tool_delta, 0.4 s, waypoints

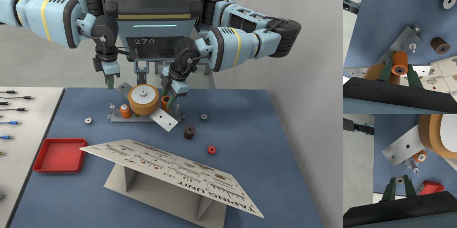R -223 505 458, -19 98 -10, 48 0 -88, 22. L 0 531 400, -28 94 -17, 48 -1 -88, 38. Base. Camera 652, 3 84 54, 100 -4 0

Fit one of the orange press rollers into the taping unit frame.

R500500500500500500478 L512500534500500500490 B500500500
